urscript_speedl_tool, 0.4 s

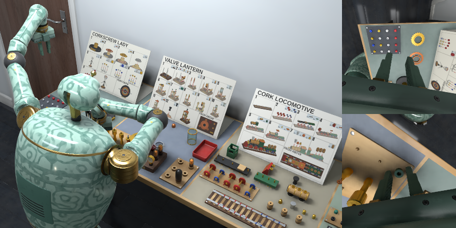R -305 1277 1464, 0 100 0, -98 0 -20, 28. L -621 1015 1844, -1 100 -1, 75 1 66, 28. Base. Camera 1299, 1 60 80, 100 -2 0

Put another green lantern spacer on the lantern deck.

speedl(in_tool([0.001, -0.002, -0.001, 0.00, 0.00, 0.00]), a=5) # right
rq_move(254) # right
speedl(in_tool([0.000, 0.000, 0.000, 0.00, 0.00, 0.00]), a=5) # left
rq_move(191) # left
set_base([0.000, 0.000, 0.000])
